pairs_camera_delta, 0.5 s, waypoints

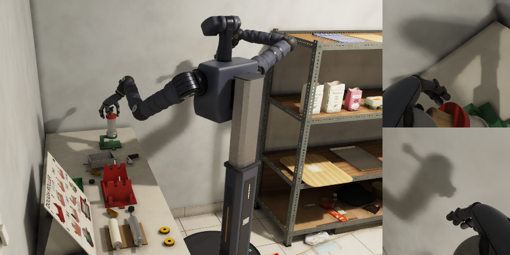R 191 -402 2429, -3 93 37, -68 -29 67, 96, tips 15 -12 123, 21 106 124, 4 106 125, -13 107 122, -28 104 102. L -467 -71 2224, -4 93 38, 93 -10 34, 66, tips 15 -6 125, 24 -87 126, 7 -88 126, -10 -40 65, -22 -39 59. Base. Camera 961, 4 -93 -37

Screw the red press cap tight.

R: position x=+0 y=+0 z=+0 | L: position x=+2 y=+0 z=-1 rotation rx=+0.3 ry=-29.2 rz=-12.1 grip=-10 thumb thumb_x=+0 thumb_y=-2 thumb_z=+0 index index_x=+0 index_y=+8 index_z=+0 middle middle_x=+0 middle_y=+9 middle_z=+0 ring ring_x=+0 ring_y=+0 ring_z=-1 little little_x=+0 little_y=+0 little_z=+0 | base forward=+0 left=+0 turn_left=+0.0
